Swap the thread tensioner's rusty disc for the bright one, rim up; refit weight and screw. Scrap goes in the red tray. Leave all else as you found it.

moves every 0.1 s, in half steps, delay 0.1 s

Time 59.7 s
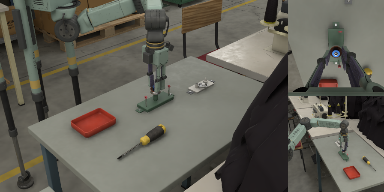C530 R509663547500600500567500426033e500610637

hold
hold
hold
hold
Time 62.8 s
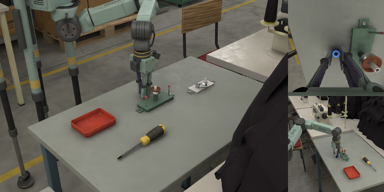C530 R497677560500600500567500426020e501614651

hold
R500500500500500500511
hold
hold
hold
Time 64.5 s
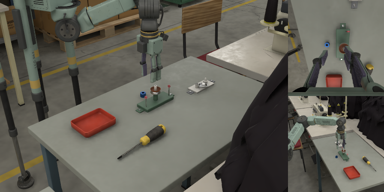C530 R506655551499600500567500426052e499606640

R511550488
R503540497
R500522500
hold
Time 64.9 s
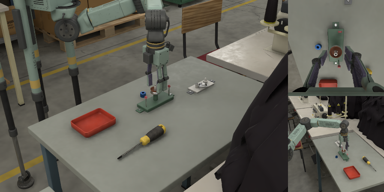C530 R509664547500600500567500426052e501610636

R500502500
hold
R500502500500500500480
hold
hold
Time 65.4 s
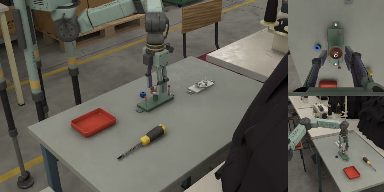C530 R509665547500600500567500426052e501610637

hold
hold
hold
hold
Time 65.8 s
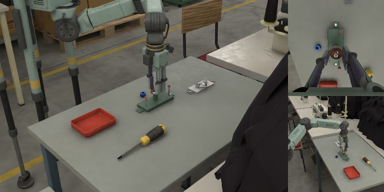C530 R509665547500600500567500426037e501610637

R500500500500500500493
R500500500500500500504
hold
hold
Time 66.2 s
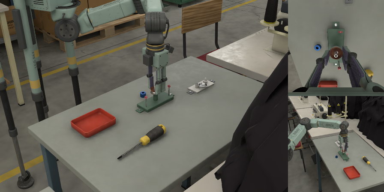C530 R509665547500600500567500426036e501610637

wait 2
R500492500
R500482500
R500468500
R499460499
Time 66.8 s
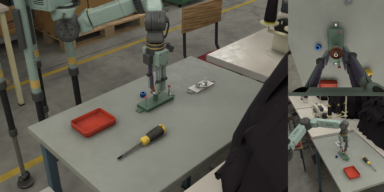C530 R509664547500600500567500426036e500610637

R488458492500508500500
R472464483500518500500
R449480467500540500500
R429494456501560499500e500510453
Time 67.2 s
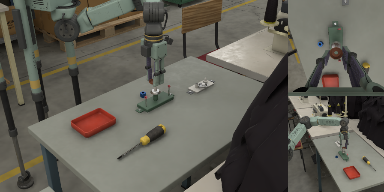C530 R507656545500600499562500422036e499606635

R414508445501574499500
R407514441500578500500
R407520441500576503500
R404524442499576501500
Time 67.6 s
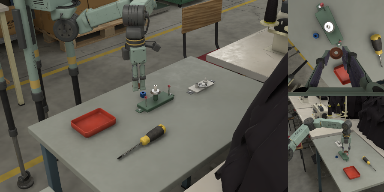C530 R491656535501600500519500402036e499608624

R407524441500576500500
R406524440500578500500
R407520441499576501500
R416520447499570501500
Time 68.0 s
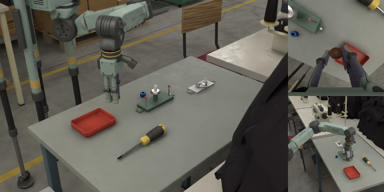C530 R471661522500600501464501407036e495612608

R429522456499560501500
R449528467500544500500
R471528481497524500500
R488524492
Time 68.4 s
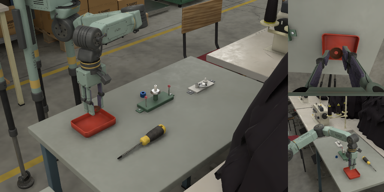C530 R456666513500600501428500430036e490616596

R496514499
hold
hold
R500500500
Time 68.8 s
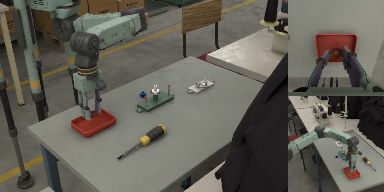C530 R454669512500600499426499433036e490618595

R500502500
R500512500
R500522500
R500534500
R501536499
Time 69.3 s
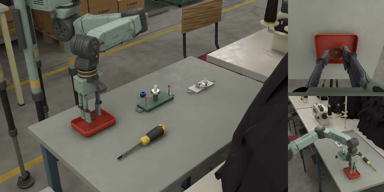C530 R454672512500600499426499433036e490619595

R501530501
R500518500
R500510500
hold
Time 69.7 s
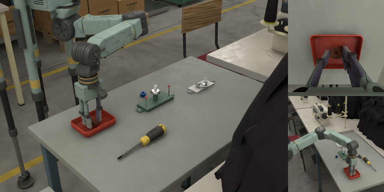C530 R454678512500600499426499433036e491622595

hold
hold
R500500500503500500510
R500500500503500500509
hold
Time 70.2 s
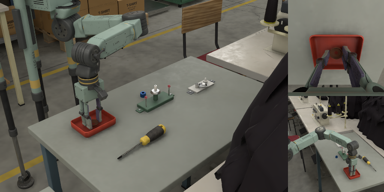C530 R454678512500600500426500433038e491622595

hold
hold
hold
R500494500e501506501
R500486500
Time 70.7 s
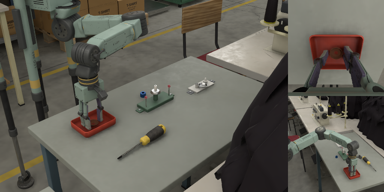C530 R454678512500600501426500433046e491622594

R500476500
R500464500
R507458504
R519456512500496500500
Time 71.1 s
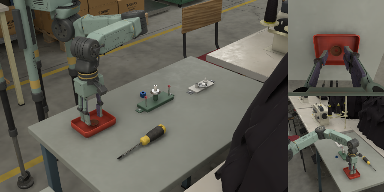C530 R454672512500600500426500433046e490621594

R541464524500486500500
R565478538500470500500
R584488550500460500500
R591486554500458500500
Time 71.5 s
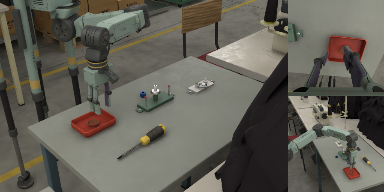C530 R465666518500600500437500423046e493617601

R591480554500460500500
R591472554500460500500
R590468556500460500500
R591466554501460499500
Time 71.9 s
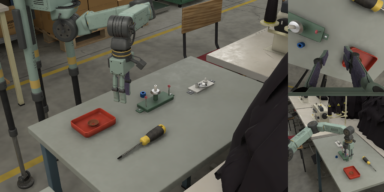C530 R483661529500600499462499408046e498614616

R591470554501462499500
R594478557501460499500e508494553
R594488557500458500500
R594496557500458500500
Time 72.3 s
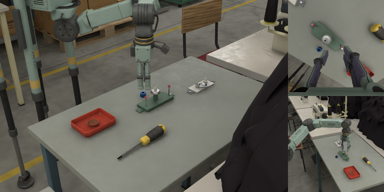C530 R502655541500600500489500401046e500611629

R596504556500460500503
R593508556501460499500
R593514556501460499500
R594516557501460499500
